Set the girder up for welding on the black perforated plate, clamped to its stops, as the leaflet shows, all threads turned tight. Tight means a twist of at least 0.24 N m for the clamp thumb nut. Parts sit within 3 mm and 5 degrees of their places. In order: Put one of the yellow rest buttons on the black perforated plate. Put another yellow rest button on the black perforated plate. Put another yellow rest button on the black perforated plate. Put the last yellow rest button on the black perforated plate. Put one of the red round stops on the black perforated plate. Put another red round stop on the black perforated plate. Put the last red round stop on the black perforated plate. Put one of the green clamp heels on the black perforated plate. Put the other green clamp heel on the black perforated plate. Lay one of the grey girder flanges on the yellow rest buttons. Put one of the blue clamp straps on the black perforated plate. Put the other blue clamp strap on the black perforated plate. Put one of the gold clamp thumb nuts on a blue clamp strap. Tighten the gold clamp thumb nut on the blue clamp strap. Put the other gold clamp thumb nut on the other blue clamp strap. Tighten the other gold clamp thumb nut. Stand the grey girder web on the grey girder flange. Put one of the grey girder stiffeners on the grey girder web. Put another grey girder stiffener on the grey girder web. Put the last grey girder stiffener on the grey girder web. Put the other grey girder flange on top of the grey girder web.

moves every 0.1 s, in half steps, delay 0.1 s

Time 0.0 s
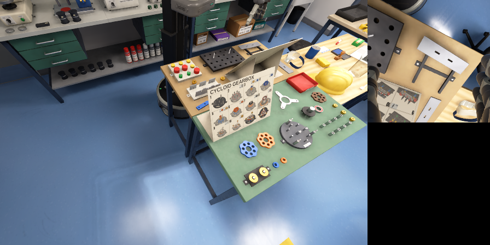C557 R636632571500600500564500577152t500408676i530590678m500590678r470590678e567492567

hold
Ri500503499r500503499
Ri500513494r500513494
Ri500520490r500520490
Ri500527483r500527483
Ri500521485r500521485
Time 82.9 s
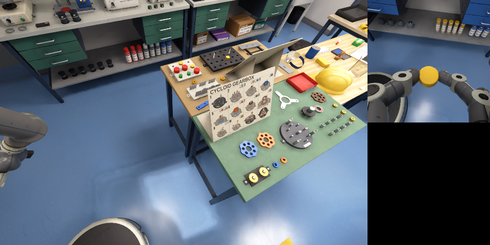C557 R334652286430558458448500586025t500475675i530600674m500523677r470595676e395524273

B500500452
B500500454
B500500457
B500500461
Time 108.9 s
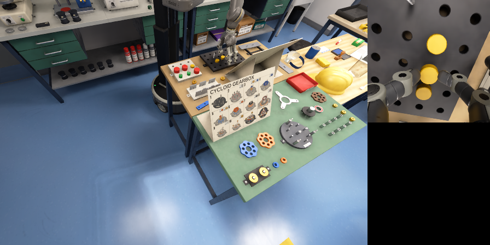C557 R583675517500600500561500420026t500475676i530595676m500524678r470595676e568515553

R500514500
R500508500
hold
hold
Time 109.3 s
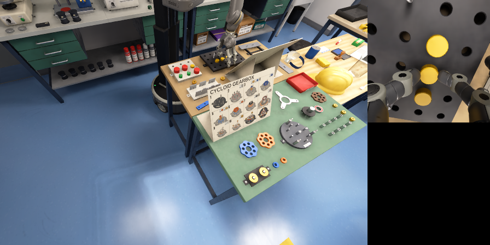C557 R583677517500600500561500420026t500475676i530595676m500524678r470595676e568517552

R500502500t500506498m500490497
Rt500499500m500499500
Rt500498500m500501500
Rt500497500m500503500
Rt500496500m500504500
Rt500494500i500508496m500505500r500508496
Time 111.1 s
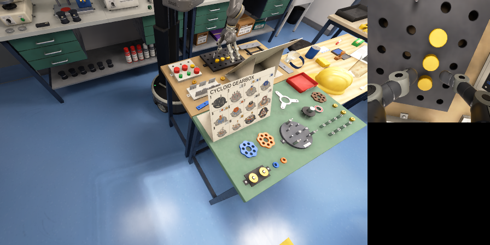C557 R580667516500600500563500422036t500469675i530624657m500529677r470624658e563509556

R388480457500472502500
R383490456500472502500
R384496458500472500500
R382502458502470500500e426496445
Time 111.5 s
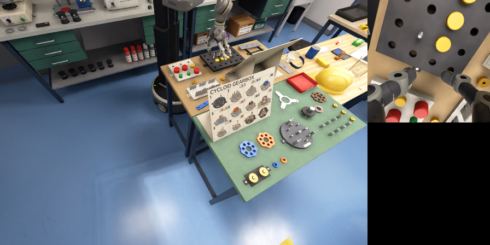C557 R554662506500600499579499438039t500468676i530625657m500530678r470624657e542501543

R383512456500472502500e430504444
R390524459500474502500e429514439
R410532467500478500500
R443538481500486500500
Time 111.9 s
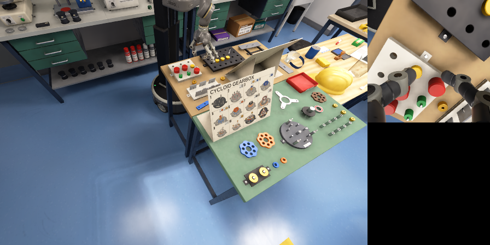C557 R529665497500600500590500456039t500468676i530625657m500530678r470624657e526504530

R476530491
R495514497
hold
R498500502
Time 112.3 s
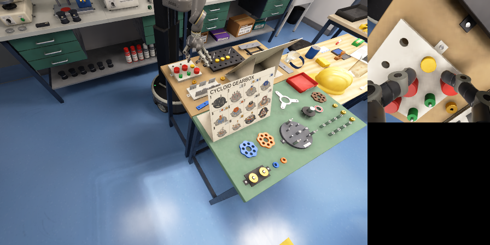C557 R524670495500600500592500460039t500468676i530625657m500530678r470624657e524507526

hold
R500506500500498500500
R500516502
R500528502
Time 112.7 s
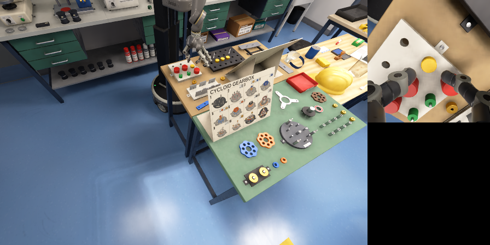C557 R524671495500600500592500461039t500468676i530625657m500530678r470624657e523508524

R500532500
R500530500
R500524498
R500518500
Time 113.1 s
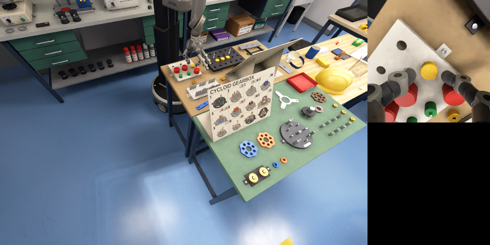C557 R524678496500600500592500461039t500468676i530625657m500530678r470624657e523513519

R500512500
hold
hold
R500502500
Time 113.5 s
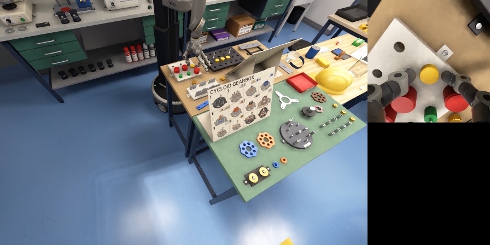C557 R524680495500600500592500461039t500468676i530625657m500530678r470624657e523514518

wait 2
Rt500504500m500496500
hold
Rt500505500m500496500
Rt500505500m500496500
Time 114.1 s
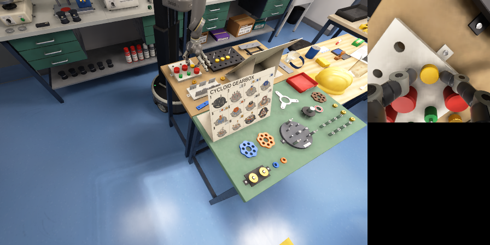C557 R524680495500600500592500461032t500471676i530625657m500526678r470624657e523515518

Rm500501500
Rt500505500m500501500
hold
Rt500501500
Rt500504499i500499501m500493498r500498501
Rt500508497i500495504m500485496r500493506
Rt500512496i500492507m500481494r500492506
Ri500493506r500492506
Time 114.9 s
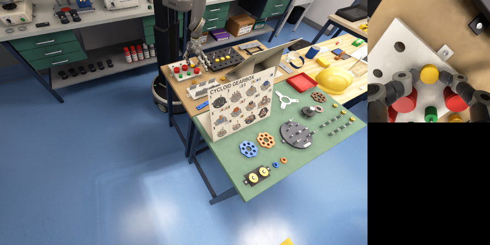C557 R524680495500600500592500461027t500474675i530621660m500524677r470620661e523515518

R500498500t500513496i500492506r500492506
R500490500i500491506r500492505
R500480502i500493505r500492505
R500468502t500512496i500492505m500483494r500492505
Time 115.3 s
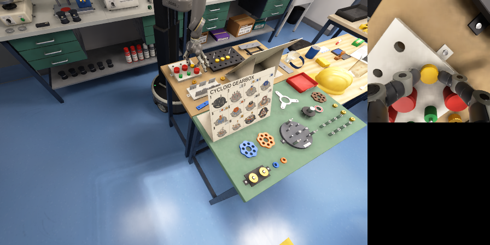C557 R524679495500600500592500461026t500475675i530611668m500524677r470610668e523513520

R513456504i500492505r500492505
R533444514r500492504
R562444524i500495502r500491504
R591456535
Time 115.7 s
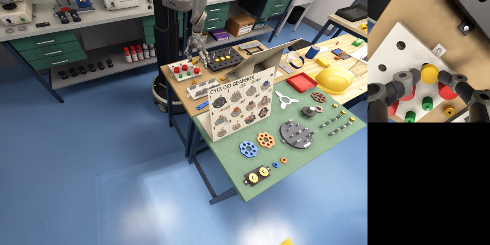C557 R527670497500600500592500461026t500475675i530604673m500524677r470601673e525506527

R606474542500500502500i500496502r500496502
R611486545i500495502
R613492545
R613494545
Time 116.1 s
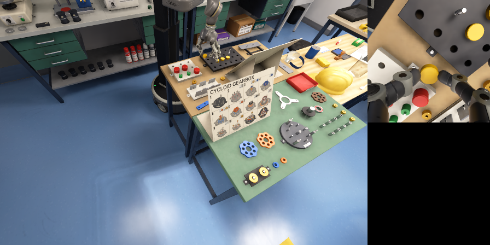C557 R552663507500600500592500461026t500475675i530597675m500524677r470595676e544502544

R613498545e568510556
R611502545e566514556
R613504547
R611506545
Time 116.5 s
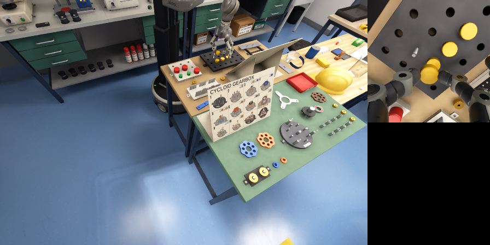C557 R577663517499600500592501461026t500475675i530595676m500524677r470595676e559505557

R609514544
R606524540
R586530534
R553534522
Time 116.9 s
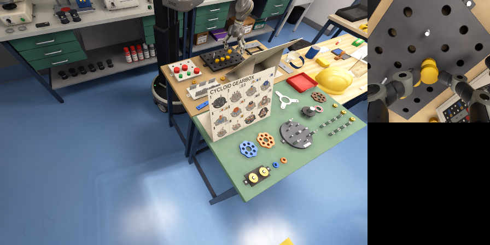C557 R601667526499600500592501461026t500475675i530595676m500524677r470595676e571513565

R524528509
R506512501
hold
hold
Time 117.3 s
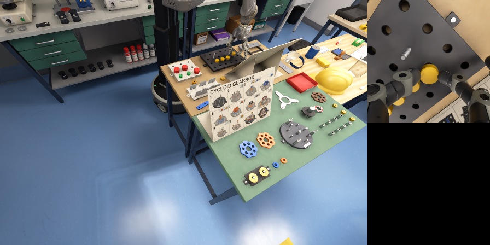C557 R606672528499600500592501461026t500475675i530595676m500524677r470595676e574516565

hold
hold
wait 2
R500500498
hold
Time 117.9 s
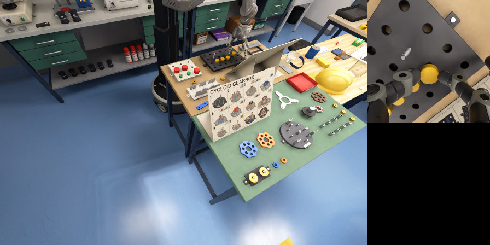C557 R606672528500600500592500461026t500475675i530595676m500524677r470595676e574516565

hold
hold
R498502502
R498506502
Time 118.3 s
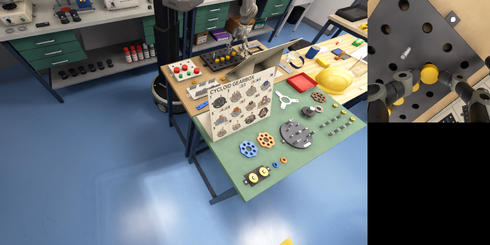C557 R605672528500600500592500461026t500475675i530595676m500524677r470595676e574516565

R498512500
R500516500
R500516500
R500516500
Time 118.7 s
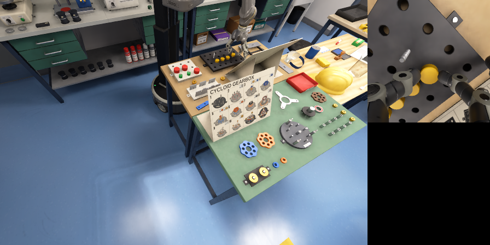C557 R605675528500600500592500461026t500475675i530595676m500524677r470595676e575519563

R498514500
R500508500
R500504500
hold
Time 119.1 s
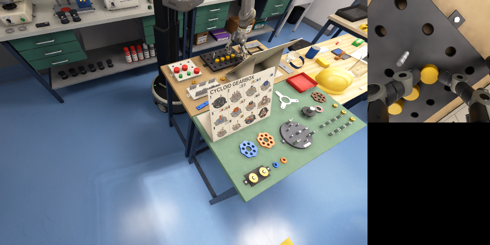C557 R605678528500600500592500461026t500475675i530595676m500524677r470595676e576520562

hold
Rt500506498m500491497
Rt500499500m500499500
Rt500498500m500501500
Rt500497500m500502500
Rt500496500m500503500
Rt500491500i500508496m500508500r500509496
Rt500487500i500516491m500509500r500519490
Rt500487500i500517490m500508500r500520488
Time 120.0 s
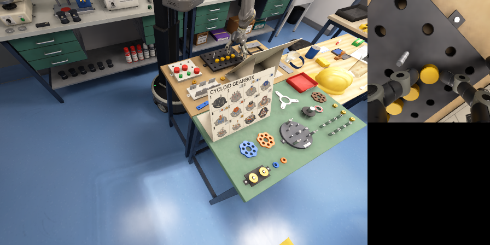C557 R605678528500600500592500461039t500468675i530600674m500531678r470600674e576520562

Ri500516490m500506500r500516489
Rt500498500i500512492m500505500r500512491
R500498500t500502501i500510492m500503501r500509493
Ri500506495m500502501
